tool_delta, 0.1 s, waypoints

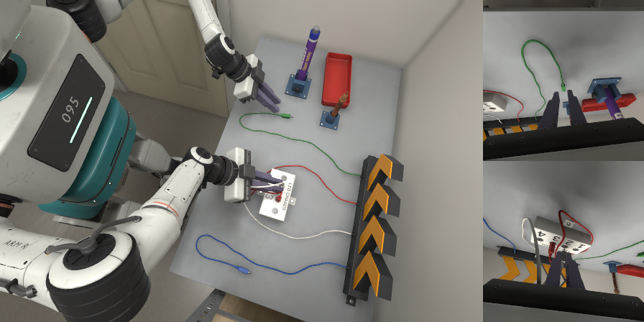R 92 676 185, 76 65 -1, 2 0 100, 11. L 101 687 458, 63 77 -11, 18 0 98, 21. Camera 749, -1 93 36, 100 1 0

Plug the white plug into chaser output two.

R524499512499500501490 L500500499
